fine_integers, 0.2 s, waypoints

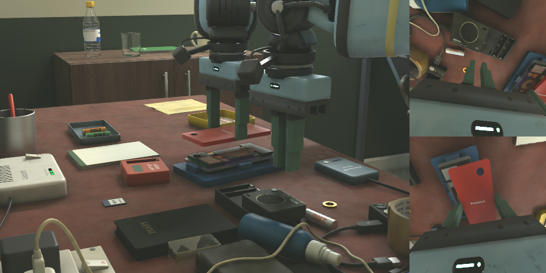R 558 -12 68, 0 0 -100, 19 -98 0, 71. L 571 210 74, -1 1 -100, 20 -98 -1, 14. Camera 954 828 300, -37 -89 -26, -92 39 0
55761,-1241,6780,31238,2943,-30,7098,57063,21041,7390,-31173,-3132,139,1389

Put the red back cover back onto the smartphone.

56245,1337,6180,31259,2955,53,6498,59005,20557,6791,-31174,-3113,59,1389
